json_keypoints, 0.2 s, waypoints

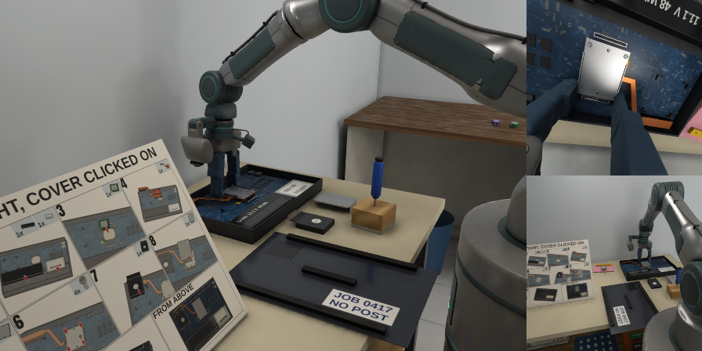R 727 -27 27, -1 12 -99, -2 99 12, 55. Base. Camera 54 812 471, 51 -79 -35, -84 -54 -1
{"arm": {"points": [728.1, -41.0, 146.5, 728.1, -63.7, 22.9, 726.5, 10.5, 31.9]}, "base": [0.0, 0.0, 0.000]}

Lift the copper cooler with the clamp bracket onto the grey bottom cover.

{"arm": {"points": [728.4, -40.6, 147.0, 728.2, -60.1, 23.7, 726.8, 8.0, 32.1]}, "base": [0.1, 0.0, 0.000]}
